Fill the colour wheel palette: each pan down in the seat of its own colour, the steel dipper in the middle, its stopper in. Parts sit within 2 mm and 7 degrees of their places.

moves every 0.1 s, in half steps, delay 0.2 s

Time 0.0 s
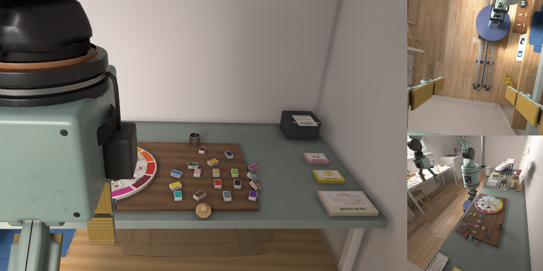C527 R473580305500600500495500600176e403401320

hold
B501500503
B504500511
B507500521
B511500532
B515499542
B519499551
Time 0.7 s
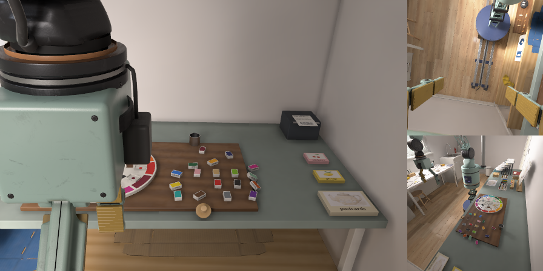C527 R476580313500600500491500600176e405401323

B522499559
B524497566
B526495572
B527493576
B528492578
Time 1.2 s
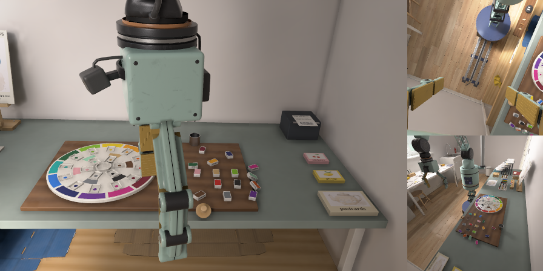C527 R488580346500600500472500596176e417401344

B528490579
B528488580
B526487578
B524486574
B521486569
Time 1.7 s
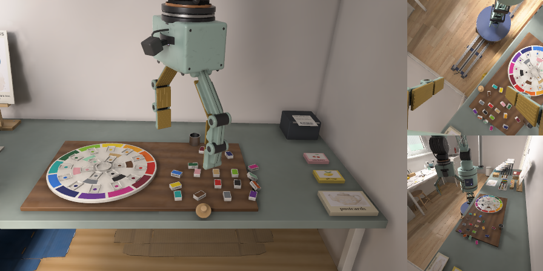C527 R494580401500600499443501582176e427401374

B519487563
B516488556
B512488547
B509490538
B507493528
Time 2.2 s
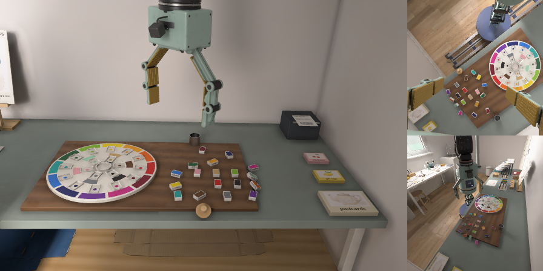C527 R488580438500600499425501566176e429401397

B504496518
hold
hold
hold
hold
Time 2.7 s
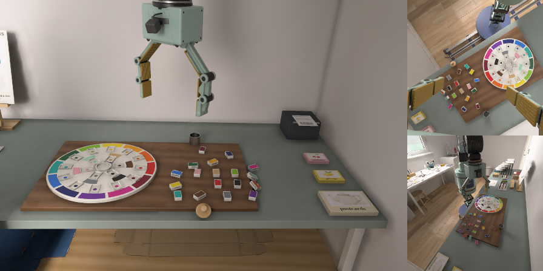C527 R484580448500600499420501560176e428401404

hold
R529500478500504500460
R557500453500510500460
R578500436501514501460
R577502439500514500500
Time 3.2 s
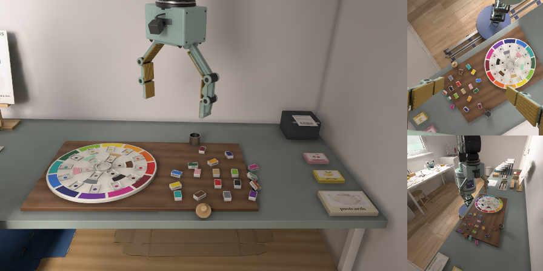C527 R488580445500600500422500562176e429401403

R562510452499512499460
R537516470497508497460
R517514486497504497460
R504510496497502497460
R500508500499500496460
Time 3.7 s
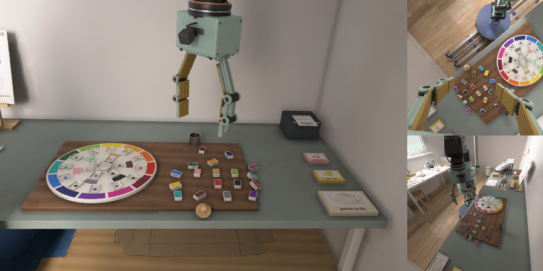C527 R503582432498600501428498570120e440404395

R499504501499500496460
R500500500499500499460
R500498500500500500460
R500500500500500500472
hold
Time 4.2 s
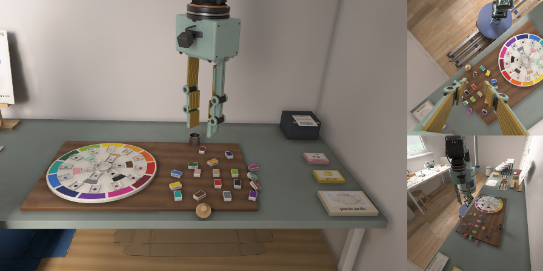C527 R503583432500600500429500570055e441405396

hold
R500506500e500506500
R500516500e500518500
R500530500e500530500
R500540500e503540500
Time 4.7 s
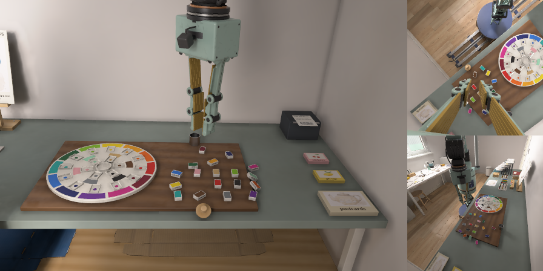C527 R503584432500600500429500570027e441405396

R500550500e506546503
R500552500e506546503
R500544500e503542500
R500536500e499538499
R500536500e499538499
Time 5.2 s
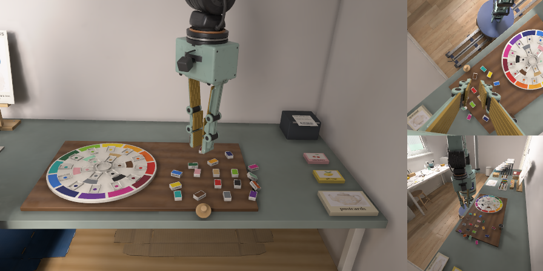C527 R503596432500600500429500570027e442416397

R500540500e500540500
R500538500e500540500
R500538500e500540500
R500536500e499538499
R500538500e499540499
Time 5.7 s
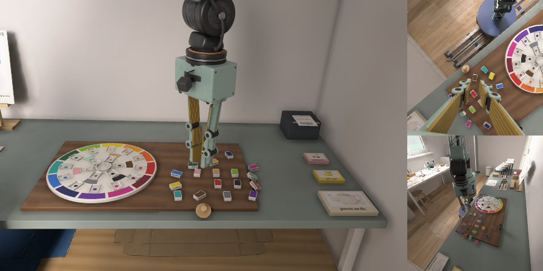C527 R503606432500600500429500570027e442427397

R500540500e500542500
R500544500e501542501
R500540500e500540500
R500540500e500540500
R500538500e499540499
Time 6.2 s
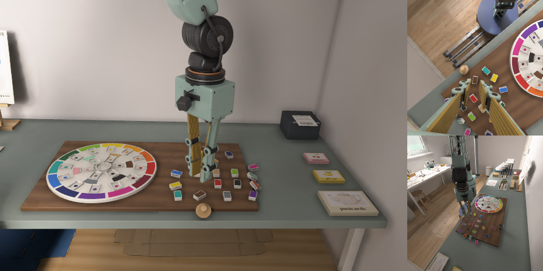C527 R503616432500600500429500570027e442438397

R500532500e494536497
R500518500e493526496
hold
hold
hold
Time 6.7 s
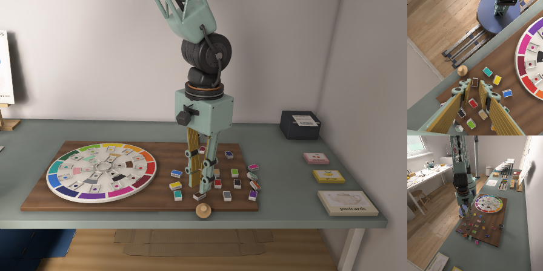C527 R503625432500600500429500570027e441447396

hold
hold
R500514500
R501526499
R503530500500502500500
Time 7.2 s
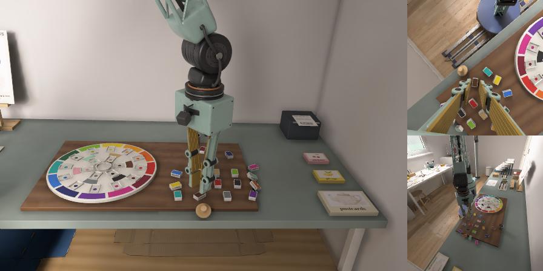C527 R503625432500600500429500570027e441447396

R501522501
R500514500
R499508499
hold
hold
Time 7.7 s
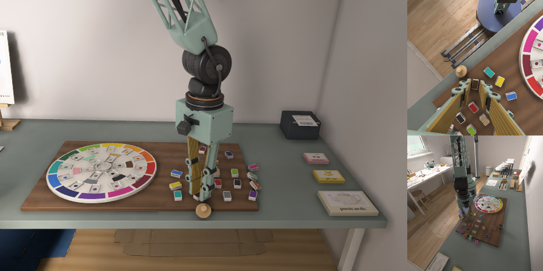C527 R504631432500600500429500571027e444451398

R500500500500500500487
hold
hold
hold
hold
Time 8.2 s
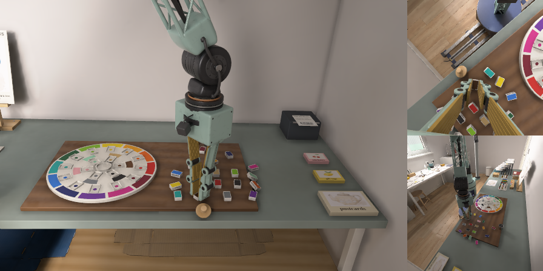C527 R504631432500600500429500571018e444451398

R500500500500500500494
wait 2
R500482500
R497464503500502500500
R481460510500508500500
R463470519500514500500
R439482531499516501500
R419490542499516501500
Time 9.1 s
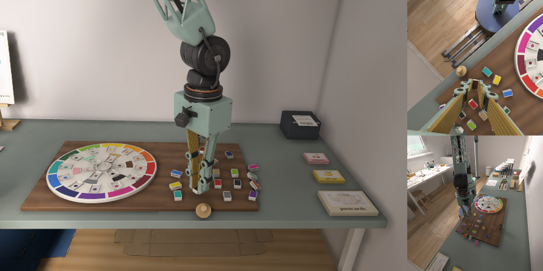C527 R502626433500600500431500573018e440447396

R409496549500516503500
R404498548501518501500
R404498548503518503500
R403500549501516504500
R404502551501516504500
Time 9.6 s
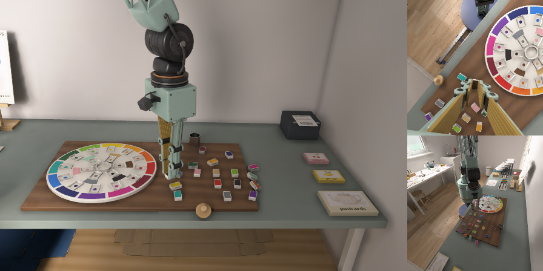C527 R481623444502600499444502583018e426441403

R406500549501516504500
R412500544503516506500
R420506538503516506500
R437508533501516504500
R453508526501514504500
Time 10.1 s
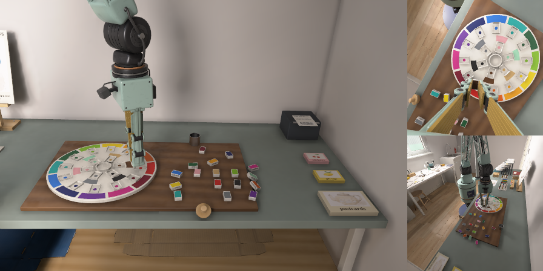C527 R458622456502600499456502590018e412438410

R469510516501510504500
R483510508503506503500
R493506504
R499502501501502501500
hold
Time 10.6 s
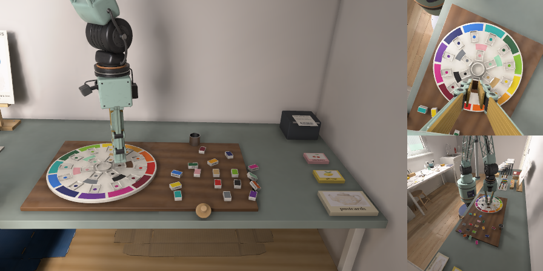C527 R444625463501600500468501595018e407439415

hold
hold
R500504500
R499510499
R500512500
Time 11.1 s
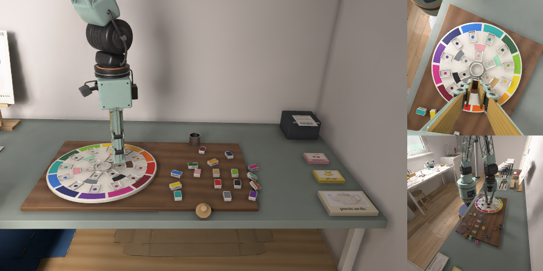C527 R444625463500600500469500595018e407439415

R500512500
R500510500
R500508500
hold
hold
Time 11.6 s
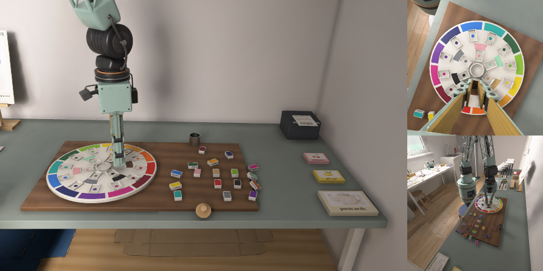C527 R443628463500600500469500595018e409440417

R500502500500500500510
R500502500500500500508
hold
hold
R500498500
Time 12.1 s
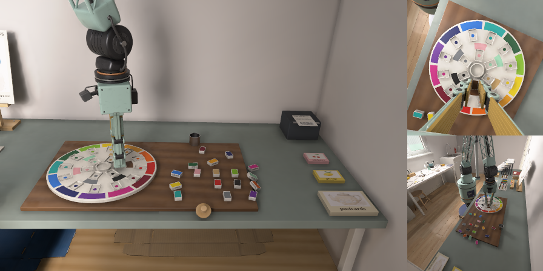C527 R443628463500600500469500595022e409441417

R500486500500502500500
R503476500500506500500
R520474498500516500500
R543480495500528500500
R568488490499534501500
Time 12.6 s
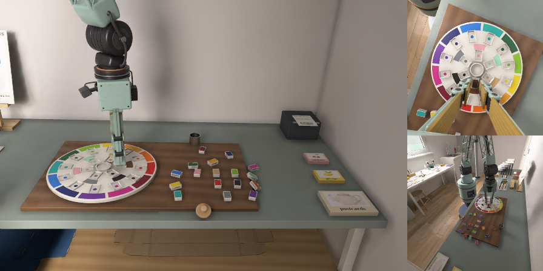C527 R444625463500600500472500596026e408439416

R588494487500536500500
R599500488500536500500
R603500486499536499500
R598502486500536497500
R585506487500534497500
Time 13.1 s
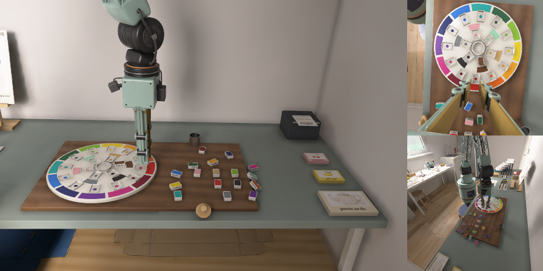C527 R465623460499600500504500600026e417441411

R569508491499532496500
R554514495499528496500
R533512496499520496500
R518508496499512496500
R507506499500506497500
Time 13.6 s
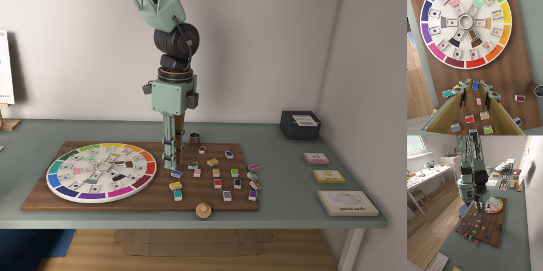C527 R485625458498600500534501594026e430447410

R503504500
R500502500500500497500
hold
hold
hold
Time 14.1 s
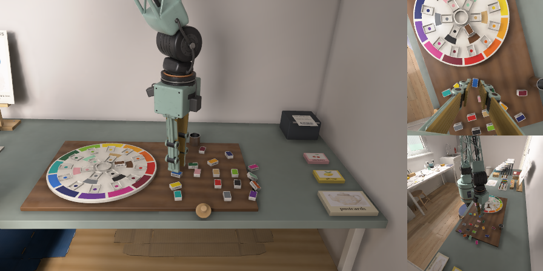C527 R486626457499600500538500593026e431448411

R501512501
R501522501
R501526501
R500518500
R500512500
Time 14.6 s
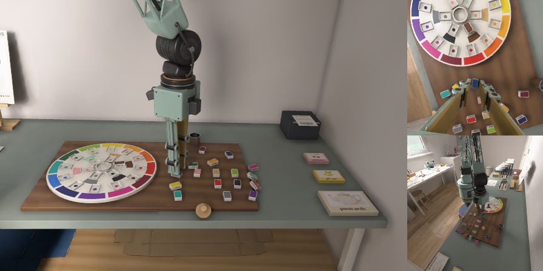C527 R487629457500600500537500593026e432449412

R500508500
hold
hold
R500498500500500500488
hold
R500500500
